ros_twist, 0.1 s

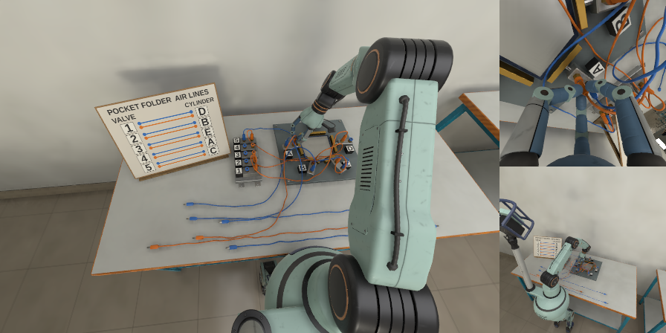R 539 -48 893, -13 34 -93, -32 87 37, 10, tips 0 -9 142, 14 5 145, -14 5 145. Base. Head -5 60. Camera 35 204 1551, 50 -4 -87, -9 -100 0

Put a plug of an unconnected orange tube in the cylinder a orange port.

twist: {linear: {x: -0.008, y: 0.021, z: 0.037}, angular: {x: -1.02, y: -0.38, z: -0.01}}
gripper: {position: 0.010}
thumb: {thumb_x: 0.000, thumb_y: -0.009, thumb_z: 0.025}
index: {index_x: 0.000, index_y: 0.000, index_z: 0.000}
middle: {middle_x: 0.012, middle_y: 0.009, middle_z: 0.006}
cmd_vel: {linear: {x: 0.000, y: 0.000}, angular: {z: 0.00}}
head: {pan: 0.00, tilt: 0.00}
